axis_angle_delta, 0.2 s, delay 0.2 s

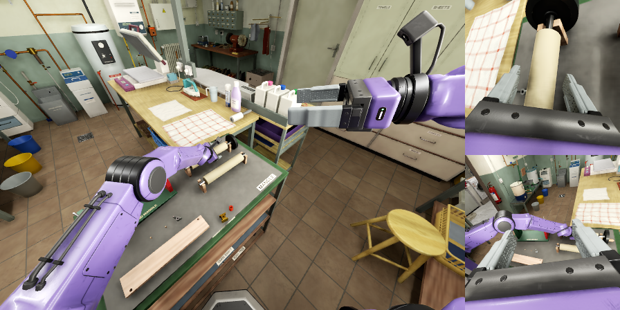R 401 -149 1369, 46 85 -25, 87 -48 -5, 94. L 775 54 922, 75 -25 -61, -63 -52 -57, 72. Base. Camera 133 -5 1503, 72 -4 -69, -6 -100 0

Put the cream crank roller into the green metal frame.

right position: 0.0 0.0 0.0
left position: 0.0 0.0 0.0; rotation: 0.30 -0.93 0.20 0.1; gripper: 3.4
base: 0.0 0.0 0.0
